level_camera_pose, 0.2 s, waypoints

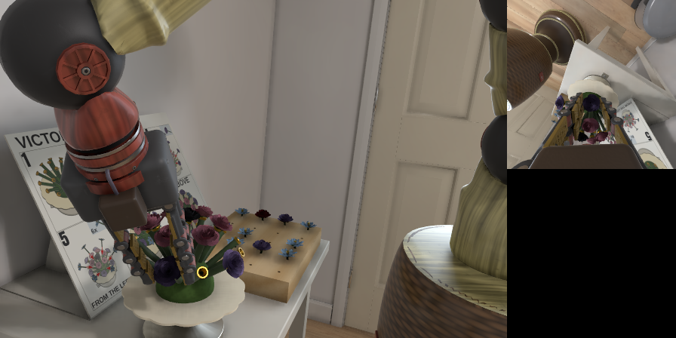R -89 236 437, 17 85 49, -96 26 -12, 35. Base. Camera 390, 2 25 97, 100 -7 0
R478559359517585549404526488035 B500500500

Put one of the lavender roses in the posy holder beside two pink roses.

R478559359517585550404526488045
